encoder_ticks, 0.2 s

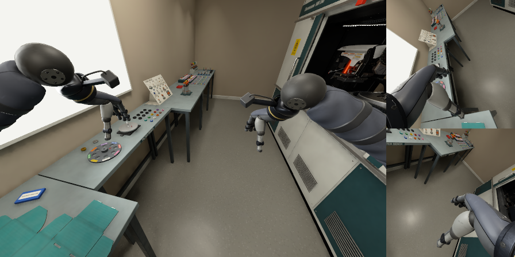R joints 93 49 -64 115 70 -98 59, 524 -193 1157, 0 0 -100, 100 0 0, 96, tips 15 -12 123, 21 106 124, 4 106 125, -13 107 122, -28 104 102. L joints 100 61 -63 113 80 -98 48, 498 274 1206, 0 0 -100, -100 0 0, 96, tips 15 12 123, 21 -106 124, 4 -106 125, -13 -107 122, -28 -104 102. Torso joints 701. Base. Head 3 32. Camera 143 4 1433, 84 4 -54, 5 -100 0
3101,2606,1322,3352,2841,934,2720,96,15,-12,123,21,106,124,4,106,125,-13,107,122,-28,104,102,3190,2746,1329,3339,2956,937,2600,96,15,12,123,21,-106,124,4,-106,125,-13,-107,122,-28,-104,102,701,0,0,2048,2080,2418

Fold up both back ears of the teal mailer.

3101,2603,1320,3349,2839,934,2719,96,15,-12,123,21,106,124,4,106,125,-13,107,122,-28,104,102,3188,2747,1328,3336,2954,939,2597,96,15,12,123,21,-106,124,4,-106,125,-13,-107,122,-28,-104,102,701,-1,0,2060,2080,2418
